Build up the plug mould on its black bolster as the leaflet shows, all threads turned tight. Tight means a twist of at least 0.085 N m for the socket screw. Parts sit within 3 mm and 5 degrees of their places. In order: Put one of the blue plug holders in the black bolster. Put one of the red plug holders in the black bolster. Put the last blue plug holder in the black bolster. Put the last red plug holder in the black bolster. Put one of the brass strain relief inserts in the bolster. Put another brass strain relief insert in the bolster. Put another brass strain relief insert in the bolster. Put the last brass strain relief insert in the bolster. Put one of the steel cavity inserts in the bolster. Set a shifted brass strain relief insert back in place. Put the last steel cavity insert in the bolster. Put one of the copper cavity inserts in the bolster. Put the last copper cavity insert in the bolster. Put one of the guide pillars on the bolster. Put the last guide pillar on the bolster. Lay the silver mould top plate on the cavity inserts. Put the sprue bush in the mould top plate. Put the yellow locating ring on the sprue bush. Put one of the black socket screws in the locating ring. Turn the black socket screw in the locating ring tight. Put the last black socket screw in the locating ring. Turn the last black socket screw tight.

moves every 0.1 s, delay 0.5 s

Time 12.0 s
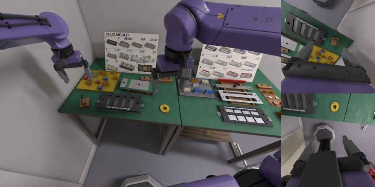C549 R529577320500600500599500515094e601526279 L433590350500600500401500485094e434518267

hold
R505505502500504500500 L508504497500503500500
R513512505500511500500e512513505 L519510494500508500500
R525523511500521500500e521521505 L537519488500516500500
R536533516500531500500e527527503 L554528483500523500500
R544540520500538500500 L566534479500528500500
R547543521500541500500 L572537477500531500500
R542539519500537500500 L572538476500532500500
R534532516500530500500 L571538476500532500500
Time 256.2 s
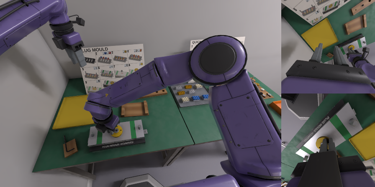C549 R469632306500600500405500530008e543537301 L437573358500600501585500447038e413538280

R500500500500562500500e494491491
R500500500500563500500
R500500500500560500500
R500500500500544500500
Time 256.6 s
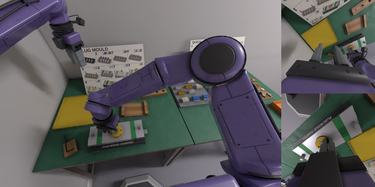C549 R469632306500600500409500541008e542536301 L437573358500600501585500447038e413538280

hold
hold
hold
hold
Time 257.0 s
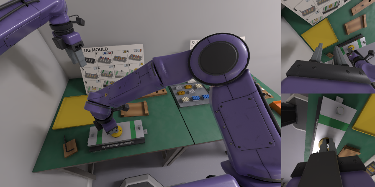C549 R469632306500600500462500593008e540534298 L437573358500600501585500447038e413538280

hold
R500500500500512500500
R500500500500522500500
R500500500500523500500
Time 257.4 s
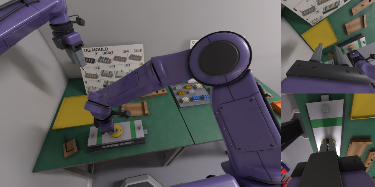C549 R469632306500600500476500597008e540533297 L437573358500600501585500447038e413538280

hold
hold
hold
hold
R500500500500507500500
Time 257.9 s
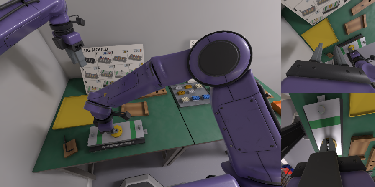C549 R469632306500600500494500600008e539532297 L437573358500600501585500447038e413538280

R500500500500512500500
R500500500500512500500
hold
hold
hold
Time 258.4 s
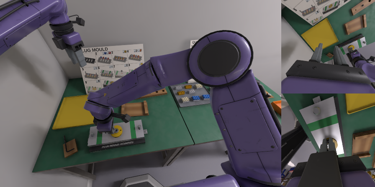C549 R469632306500600500497500600008e539532296 L437573358500600501585500447038e413538280

hold
R500500500500500500516
hold
hold
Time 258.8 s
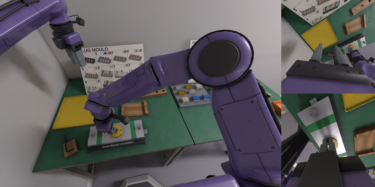C549 R469632306500600500508500600008e539532296 L437573358500600501585500447038e413538280

hold
hold
hold
R501493501500499500500
R502480503500496500500e507490495
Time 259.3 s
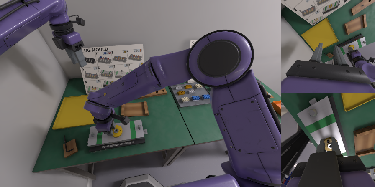C549 R469632306500600500508500600024e539532296 L437573358500600501585500447038e413538280

R505475510500487500500
R510479520500473500500
R515489529500461500500
R519496535500454500500
R520500537500451500500
R520500537500451500500
R520500536501450500500
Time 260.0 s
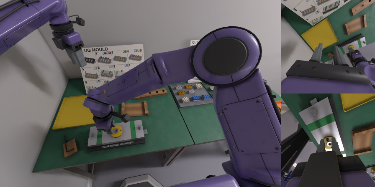C549 R470627308500600500501500600024e542530296 L437573358500600501585500447038e413538280

R519500537501450500500
R519500537501450500500
R519500537500450500500
R520500537500450500500e513510508
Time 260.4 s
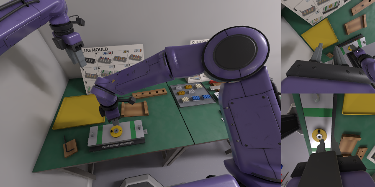C549 R476625318500600500453500588024e549533301 L437574358500600501585500447038e413538280

R520500537500450500500
R520500537501450500500
R519500537501451500500
R519500537501451500500
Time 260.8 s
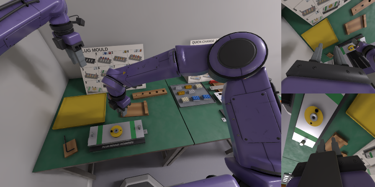C549 R483625331500600500411500545024e555537305 L437573358500600501585500447038e413538280

R519500537501450500500
R520500537500450499500
R520500536500450499500
R520500537500450500500
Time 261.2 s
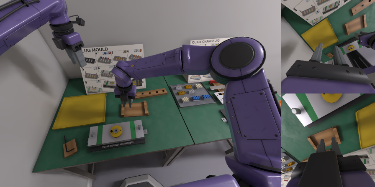C549 R488625342500600500400500498024e559541307 L437573358500600501585500447038e413538280

R519500536500450500500
R519499537501450500500
R519500537501450500500
R519500537501450500500
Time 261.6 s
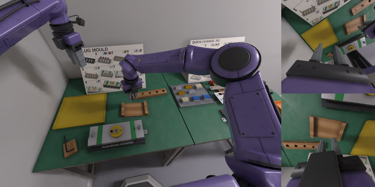C549 R495625355500600500420500440024e561545309 L437573358500600501585500447038e413538280

R519503536500451500500
R516511530500459500500
R511527521500472500500
R506538511501484500500
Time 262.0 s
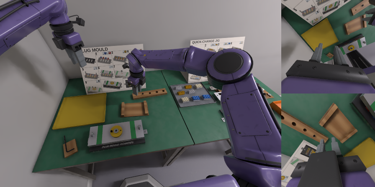C549 R501625365500600500457500410024e562550311 L437573358500600501585500447038e413538280

R502542504
R501533501
R500520500500500500500
hold
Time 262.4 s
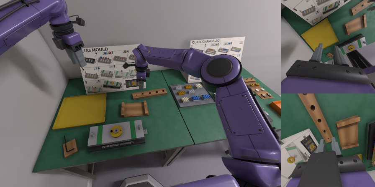C549 R507627376500600500506500400024e560556314 L437573358500600501585500447038e413538280

hold
hold
hold
R501505499
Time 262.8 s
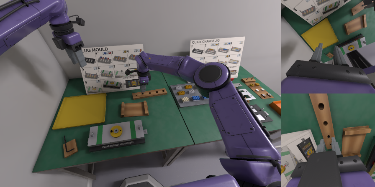C549 R508639378500600500516500401024e559562315 L437573358500600501585500447038e413538280

R502510498
R502515498
R502515499
R501511500
R500506500
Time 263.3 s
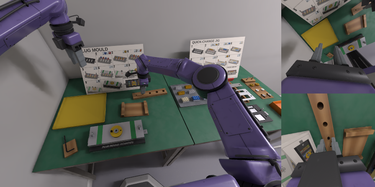C549 R508640378500600500515500401024e559563315 L437573358500600501585500447038e413538280

hold
hold
hold
R500499500500501500476
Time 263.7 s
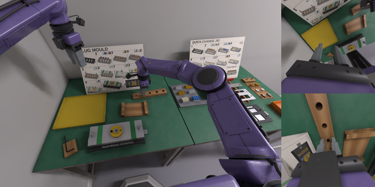C549 R508645377500600500515500401024e559565315 L437573358500600500585500447038e413538280

hold
hold
hold
hold
hold
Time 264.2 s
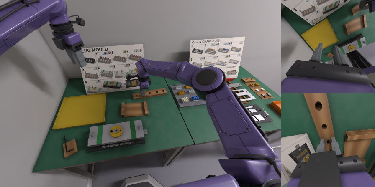C549 R508645377500600500515500401024e559565316 L437573358500600501585500447038e413538280

R500493500
R500480499
R500463499500499500500e502477495
R500449498
R497447491500492500500
R491455478500480500500
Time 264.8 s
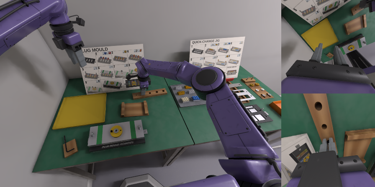C549 R508645377500600500514500401009e559565315 L437573358500600500585500447038e413538280

R486470464500466500500
R482484454500457500500
R480494448499452500500
R479498446499450500500
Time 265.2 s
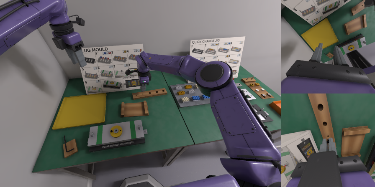C549 R508631377500600500516500401009e560557314 L437573358500600500585500447038e413538280

R479500446499450499500
R479500446500450499500
R479501446500450500500
R479500445499450500500
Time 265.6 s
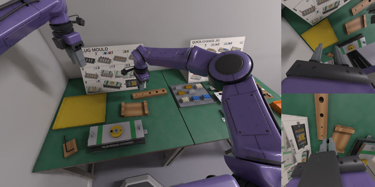C549 R503624365500600501554501416009e565549311 L437573358500600500585500447038e413538280

R479500446499450500500e496491496
R479500446499450500500e493491496
R479500446500450500500e490491496
R479501446500450500500
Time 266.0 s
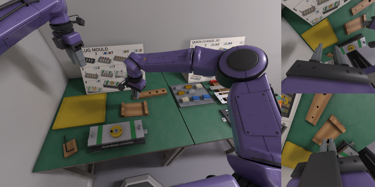C549 R495624345500600501593500463009e567545309 L437573358500600500585500447038e413538280

R479500447500450500500
R480500448499451500500
R482503453499456500500
R486509463500466500500
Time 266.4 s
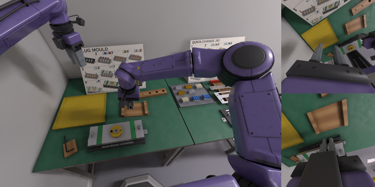C549 R488624328500600501598500518009e566542308 L437573358500600500585500447038e413538280

R490512475500477500500
hold
R498505495
hold
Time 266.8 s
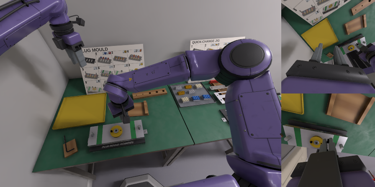C549 R482624314500600500579500561009e561541307 L437573358500600500585500447038e413538280

hold
hold
hold
R500501500
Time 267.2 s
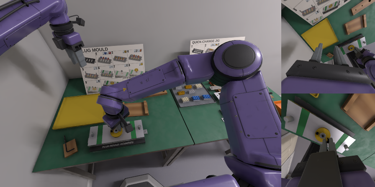C549 R480627308500600500565500576009e558542308 L437573358500600500585500447038e413538280

R500502500500499500500
R500504499
R500506499
R500507499
R500508500
R500507500
